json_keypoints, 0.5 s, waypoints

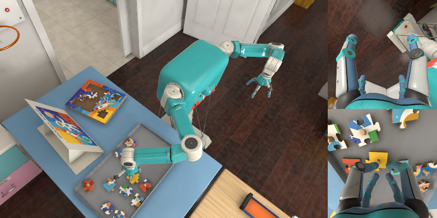R 116 -649 66, -2 0 -100, -64 77 1, 26, tips 0 -20 123, 20 0 123, 0 20 123, -20 0 123. L 369 205 211, 0 0 -100, 0 -100 0, 126, tips 0 73 123, 73 0 123, 0 -73 123, -73 0 123. Base. Camera 482 -903 1277, -34 46 -82, 76 65 5
{"right": {"points": [118.2, -649.9, 185.6, 131.1, -667.2, 65.3, 101.6, -631.4, 65.9], "thumb": [0.0, -19.9, 122.8], "index": [19.8, 0.0, 123.3], "middle": [0.0, 19.9, 123.0], "ring": [-19.9, 0.0, 123.0]}, "left": {"points": [368.8, 204.5, 331.2, 368.5, 131.5, 211.2, 368.6, 277.6, 211.2], "thumb": [0.0, 72.7, 123.1], "index": [72.8, 0.0, 123.1], "middle": [0.0, -72.8, 123.1], "ring": [-72.8, 0.0, 123.1]}, "base": [0.0, 0.0, 0.000]}

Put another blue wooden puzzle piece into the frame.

{"right": {"points": [126.9, -655.0, 182.7, 140.3, -672.8, 62.5, 110.4, -636.6, 63.0], "thumb": [0.0, -20.4, 122.8], "index": [20.4, 0.0, 123.3], "middle": [0.0, 20.5, 123.1], "ring": [-20.4, 0.0, 123.1]}, "left": {"points": [368.6, 204.6, 331.1, 368.4, 131.7, 211.1, 368.4, 277.8, 211.2]}, "base": [0.0, -0.1, 0.000]}
